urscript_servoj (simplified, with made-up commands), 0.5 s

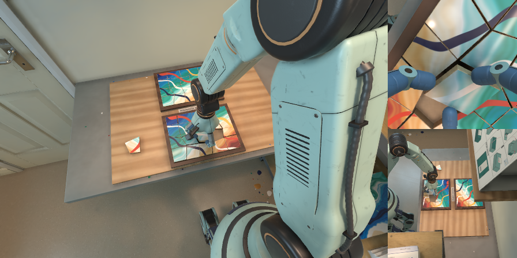R joints -12 22 126 0 29 2, 336 81 53, -9 1 -100, 98 17 -9, 46, tips 0 -28 135, 30 13 137, -30 14 138. Torso joints 273. Base. Camera 37 195 685, 47 -11 -87, -23 -97 0
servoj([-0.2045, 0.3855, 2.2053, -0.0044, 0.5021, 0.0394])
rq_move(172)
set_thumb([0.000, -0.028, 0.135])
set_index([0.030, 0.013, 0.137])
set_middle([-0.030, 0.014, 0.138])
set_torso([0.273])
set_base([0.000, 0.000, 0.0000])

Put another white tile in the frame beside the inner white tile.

servoj([-0.2065, 0.3963, 2.2071, -0.0064, 0.4894, 0.0345])
rq_move(198)
set_index([0.021, 0.012, 0.134])
set_middle([-0.021, 0.012, 0.135])
